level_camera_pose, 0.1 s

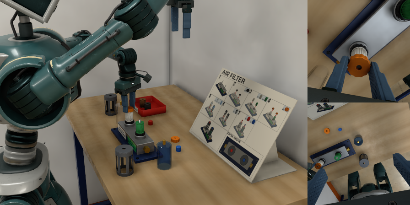R 78 196 1115, 0 100 0, 22 0 -98, 110. L -107 543 1350, 0 100 0, -56 0 -83, 35. Base. Camera 674, -1 36 93, 100 1 0
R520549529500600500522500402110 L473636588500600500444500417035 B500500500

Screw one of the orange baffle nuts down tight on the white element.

L474636587500600500450500414000
